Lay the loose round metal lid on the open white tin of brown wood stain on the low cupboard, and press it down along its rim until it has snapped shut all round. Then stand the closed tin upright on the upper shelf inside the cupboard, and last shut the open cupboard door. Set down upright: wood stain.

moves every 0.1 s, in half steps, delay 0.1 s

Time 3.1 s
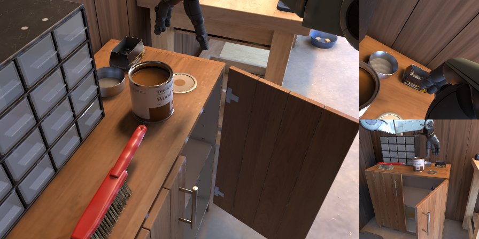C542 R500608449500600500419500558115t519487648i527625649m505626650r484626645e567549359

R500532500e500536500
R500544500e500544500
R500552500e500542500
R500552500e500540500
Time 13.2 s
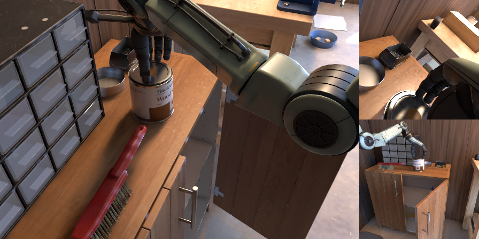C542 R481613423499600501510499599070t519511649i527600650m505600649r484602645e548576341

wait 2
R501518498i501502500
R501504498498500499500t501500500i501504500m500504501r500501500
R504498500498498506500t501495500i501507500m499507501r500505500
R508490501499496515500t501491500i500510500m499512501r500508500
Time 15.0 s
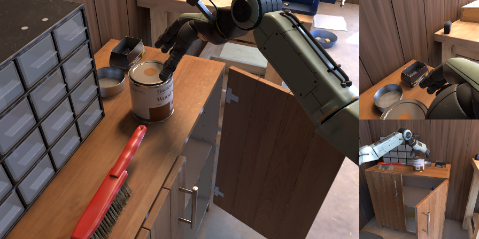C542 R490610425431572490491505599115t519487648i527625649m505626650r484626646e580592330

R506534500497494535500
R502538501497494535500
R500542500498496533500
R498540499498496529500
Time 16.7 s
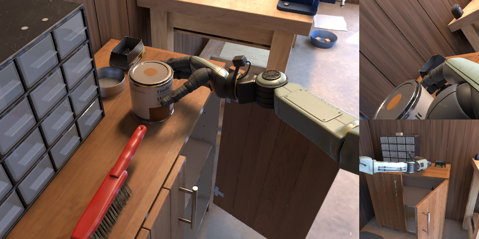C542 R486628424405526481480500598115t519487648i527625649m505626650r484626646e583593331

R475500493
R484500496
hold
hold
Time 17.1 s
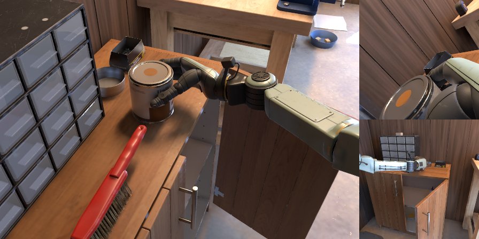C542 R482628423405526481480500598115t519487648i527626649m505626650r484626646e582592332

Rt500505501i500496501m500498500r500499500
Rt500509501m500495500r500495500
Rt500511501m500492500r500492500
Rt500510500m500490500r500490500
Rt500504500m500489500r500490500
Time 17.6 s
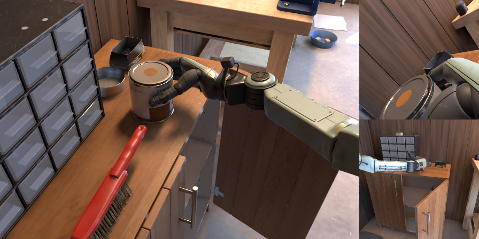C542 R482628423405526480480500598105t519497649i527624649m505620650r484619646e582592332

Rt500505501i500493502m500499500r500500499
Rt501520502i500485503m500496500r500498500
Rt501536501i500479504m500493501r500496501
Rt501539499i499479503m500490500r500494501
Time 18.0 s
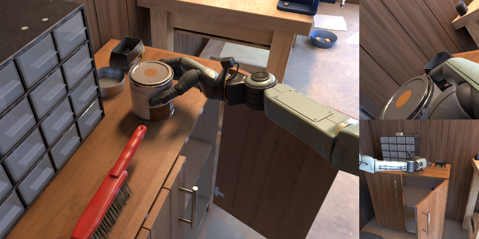C542 R482628423405526480480500598101t520498649i527620650m505618650r484617645e582592332

Rt501539498i499479502m500489500r500494501
R500498500m500489500
R500490500
R500480500
R502472501
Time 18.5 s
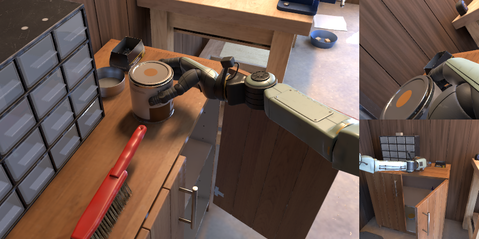C542 R482627423406526480480501598099t518500649i526617650m505617650r483617645e582593331

R502468501t505538499i501482503
R502474501
hold
hold
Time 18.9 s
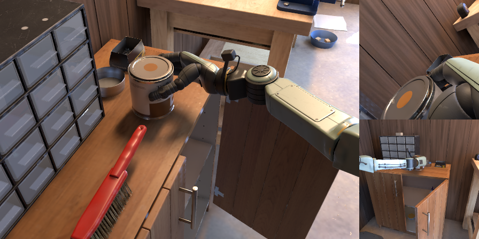C542 R482623423405526480480500598099t517500649i526618650m504617650r483617645e582593330

hold
R503494499t506538499
R505494498
R520494493
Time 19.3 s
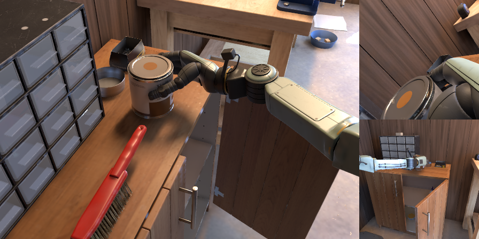C542 R482623423405526480480500598099t517500649i526618650m504617650r483617645e582593330

R537494486
R562494476
R580494468
R590494465t506538498
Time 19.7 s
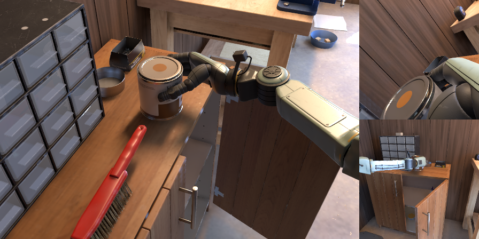C542 R492623419405526481480500598099t517500649i526618650m504617650r483617645e589596322

R594492465
R595494463
R595496463
R594498465
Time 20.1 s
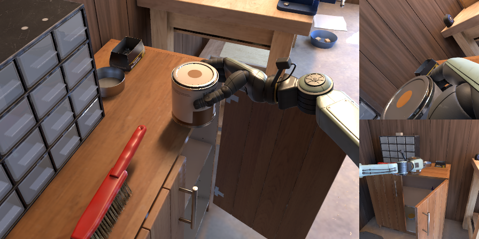C542 R513622412405526481481500598099t518500649i526618650m504617650r483617645e596598309

R589504467
R572532474
R549560482
R522578493
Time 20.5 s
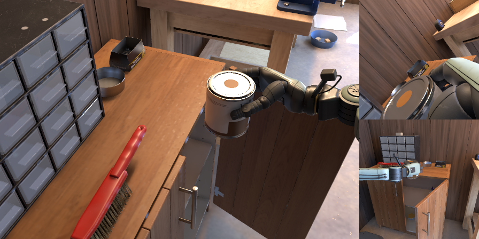C542 R530627405405526481480500598099t519500649i526618650m504617650r483617645e598598303

R503578503
R496562505
R497540503
R500518500
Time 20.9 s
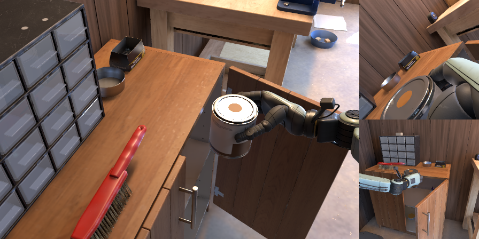C542 R531643406405525480480500598099t518500649i526618650m504617650r483617645e597598310

hold
hold
hold
hold
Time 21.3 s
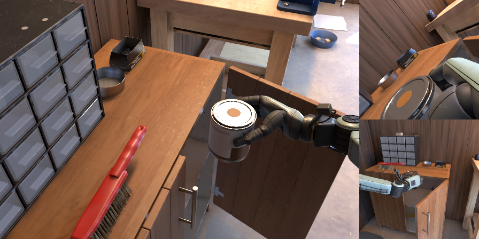C542 R531645406405526480480500598099t518500649i526618650m504617650r483617645e597598310

R501500498
R501508498e501514498
R501518498e501526498
R503526499e501534498
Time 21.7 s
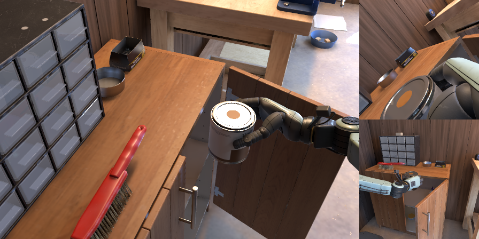C542 R531648406405526480480500598099t518500649i526618650m504617650r483617645e597601310

R502534501e500538500
R500542500t506538499i500482502e499542502
R500548500e500542504
R503544499e500542504
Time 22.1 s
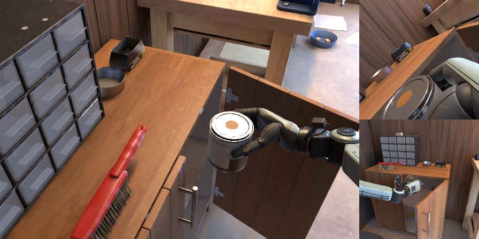C542 R531658406405526480480500598099t519500649i526618650m504617650r483617645e597609311

R503538499e500540500
R501534498e501540498
R501532498e501540498
R502534501e500540500
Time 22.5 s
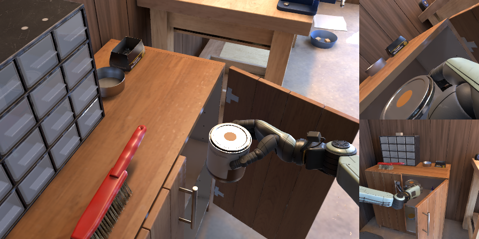C542 R531667406405526480480500598099t519500649i526618650m504617650r483617645e597618311

R502534501e500540500
R500536500e500540500
R501534498e501540498
R501534498e501540498
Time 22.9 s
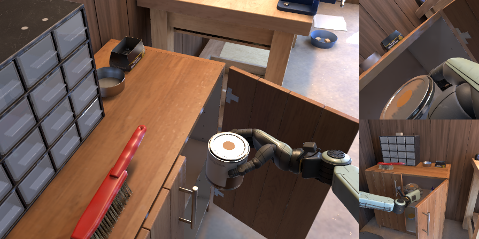C542 R531676406405526480480500598099t519500649i526618650m504617650r483617645e597627311

R502532501t504538499i501483503r500494501e501540498
R502536501e500540500
R502534501e501540498
R501536498e501540498
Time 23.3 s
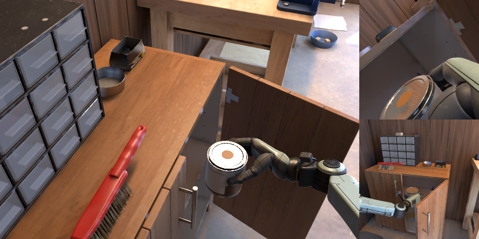C542 R531684406405526480480500598099t519500649i526618650m504617650r483617646e597636311

R501536498e500540500
R501534498e501540498
R502532501e501540498
R502536501e500540500
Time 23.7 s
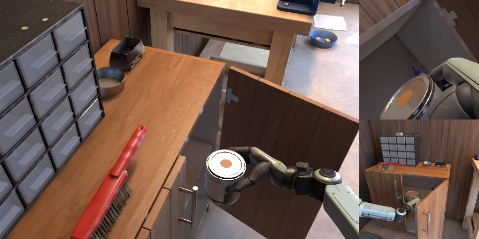C542 R531693406405526480480500598099t519500649i526618650m504617650r483617646e597645311

R500536500e500540500
R501536498e500540500
R501534498e501540498
R503534499e501540498
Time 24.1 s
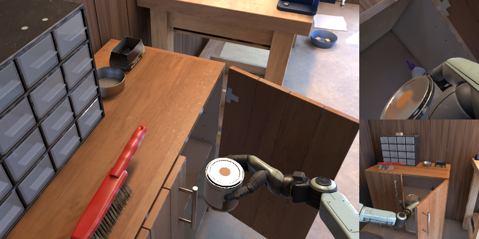C542 R531702406405526480480500598099t519500649i526618650m504617650r483617646e597653311

R502532501e501540498
R500528500e500540496
R500520500e500536494
R503510499e501524496
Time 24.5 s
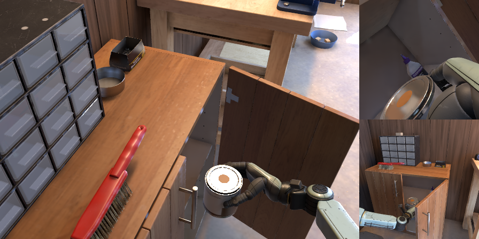C542 R531709406405526480480500598099t518500649i526618650m504617650r483617646e597662310

hold
R500498500
hold
hold
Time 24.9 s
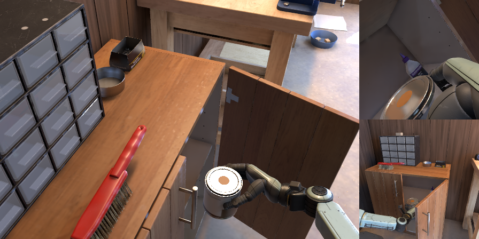C542 R531710406405526480480500598099t518500649i526618650m504617650r483617646e597663310

hold
R483496504
R461498513
R435498520
R417498527
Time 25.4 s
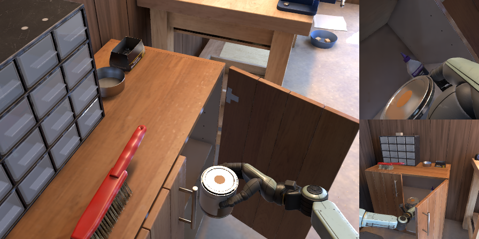C542 R525710408405526480480500598099t518500649i526618650m504617650r483617646e596662314

R407498531
R403498532
R401496531
R405498531
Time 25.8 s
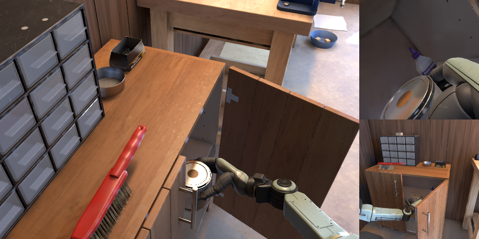C542 R503710414405525480479500598099t518500649i526618650m504617650r483617646e589660326

R424500525
R446504518
R471510510
R487512506
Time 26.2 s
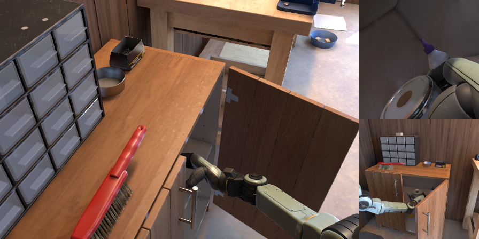C542 R488712419405525480480500598099t518500649i526618650m504617650r483617646e581655336

R497516503
R499514502
R502508501t504539498i501484502r501494501
hold
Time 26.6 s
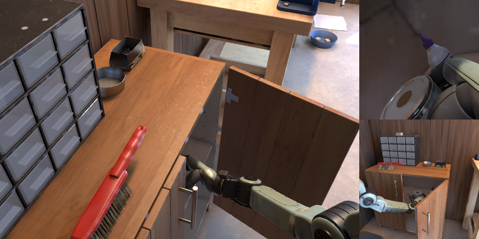C542 R487715419405525480480500598099t519500649i526618650m505617650r483617646e579653340

hold
hold
R500502500t501519501i500492502m500494500r500497500
R500500500500500500500t499500500i500499500m500499500r499500500
Rt500499500i500501500m500501500r500501500
